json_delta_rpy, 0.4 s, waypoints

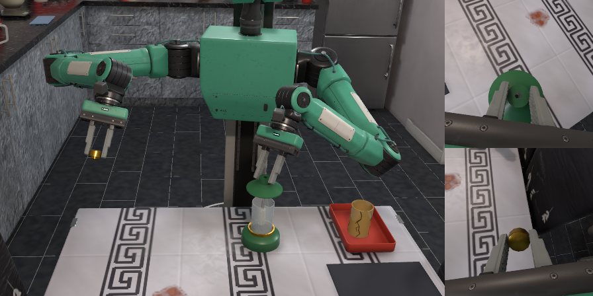R 673 -333 236, 61 -8 -79, 17 -96 23, 30. L 657 93 196, 52 -27 -81, -45 -89 0, 31. Base. Camera 1687 105 779, -89 -10 -44, -13 99 2

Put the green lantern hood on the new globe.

{"right": {"position": {"x": -0.2, "y": 0.0, "z": -0.1}, "grip": 0.00}, "left": {"position": {"x": 0.1, "y": -0.9, "z": -9.3}, "rotation": {"roll": 0.3, "pitch": 0.2, "yaw": 0.9}, "grip": 0.19}, "base": {"forward": 0.1, "left": -0.1, "turn_left": 0.0}}
